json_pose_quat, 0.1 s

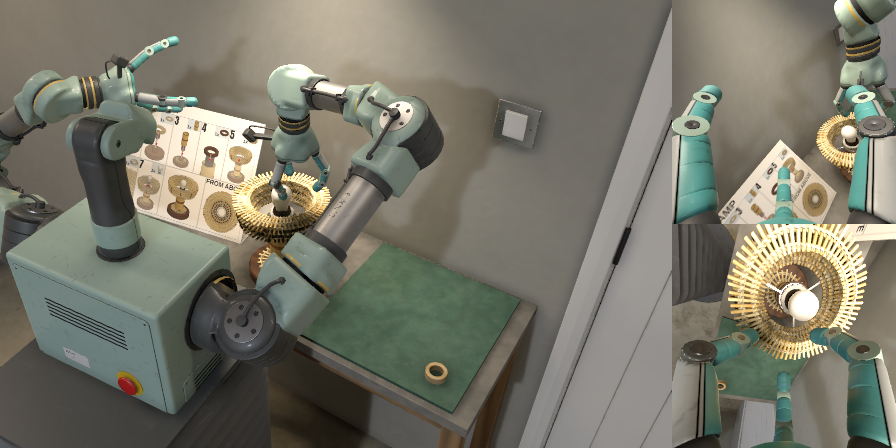R 473 -36 282, 15 6 -99, 97 -19 13, 66, tips 0 -41 146, 36 21 147, -36 20 146. L 430 203 463, 79 -61 -7, -61 -79 0, 142, tips 0 82 147, 71 -41 147, -71 -41 147. Base. Camera -493 -588 1034, 72 34 -61, 45 -89 3
{"right": {"position": [0.473, -0.036, 0.282], "rotation": [0.023, 0.769, 0.634, 0.078], "gripper": 0.066, "thumb": [0.000, -0.041, 0.146], "index": [0.036, 0.021, 0.147], "middle": [-0.036, 0.020, 0.146]}, "left": {"position": [0.430, 0.203, 0.463], "rotation": [0.223, 0.692, -0.236, 0.645], "gripper": 0.142, "thumb": [0.000, 0.082, 0.147], "index": [0.071, -0.041, 0.147], "middle": [-0.071, -0.041, 0.147]}, "base": [0.000, 0.000, 0.000]}

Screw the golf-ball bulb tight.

{"right": {"position": [0.443, -0.100, 0.291], "rotation": [0.053, 0.574, 0.798, 0.173], "thumb": [0.000, -0.040, 0.146], "index": [0.037, 0.021, 0.147]}, "left": {"position": [0.430, 0.202, 0.463], "rotation": [0.222, 0.693, -0.236, 0.644]}}
